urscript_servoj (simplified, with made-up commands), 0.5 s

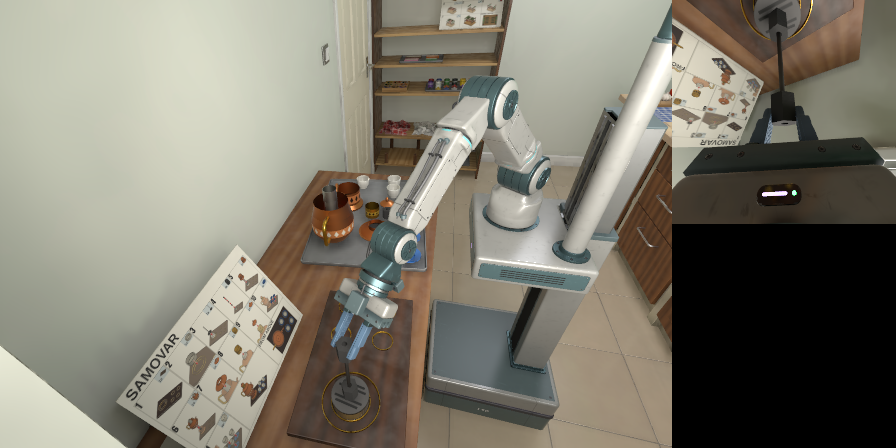R joints -53 40 7 88 4 8 -11, 437 624 245, 32 63 -71, -89 45 0, 31. Torso joints 565. Camera 304 965 827, 27 -75 -61, -96 -28 -8
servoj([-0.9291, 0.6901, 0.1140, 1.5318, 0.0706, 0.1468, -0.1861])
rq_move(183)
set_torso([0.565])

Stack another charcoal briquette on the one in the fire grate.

servoj([-0.9214, 0.7456, 0.1247, 1.5540, 0.0656, 0.0696, -0.1928])
rq_move(255)
